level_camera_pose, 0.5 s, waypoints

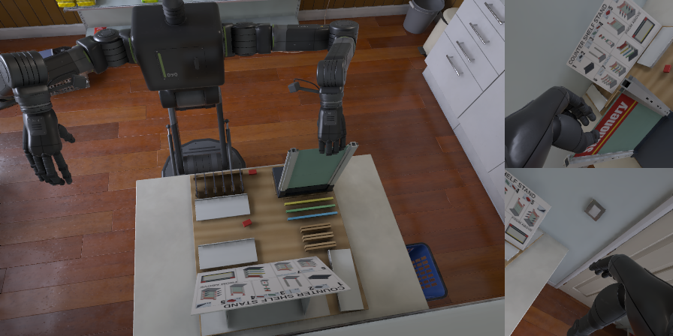R -422 703 400, 0 100 0, 15 0 -99, 96, tips 15 -12 123, 21 106 124, 4 106 125, -13 107 122, -28 104 102. L 255 817 529, 21 98 -2, 10 0 100, 14, tips 16 -32 125, 21 -62 126, 4 -61 126, -12 -62 122, -28 -64 109. Base. Camera 1981, 4 88 48, 100 -4 0
R395676350500600500515500401096t500500500i500500500m500500500r500500500l500500500 L564704382521598498510500600014t500500500i500500500m500500500r500500500l500500500 B500500500

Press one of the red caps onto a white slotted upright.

L564703382521598498510500600039t499518502i501480502m500486502r501511490l503506497
